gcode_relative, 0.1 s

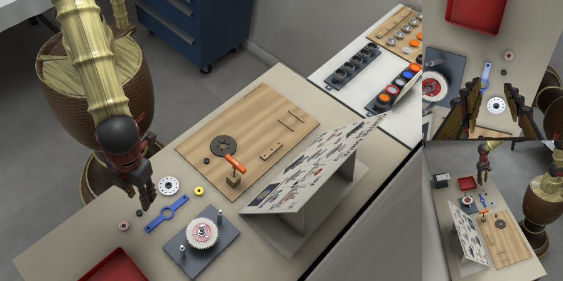R 516 -283 171, 0 0 -100, -99 -17 0, 41. Base. Camera 908 -507 1039, -34 45 -83, 79 61 1

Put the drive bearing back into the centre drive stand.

G91 G1 X-8.9 Y-11.7 Z-10.5 A0.0 B-0.1 C-3.8 S40.9
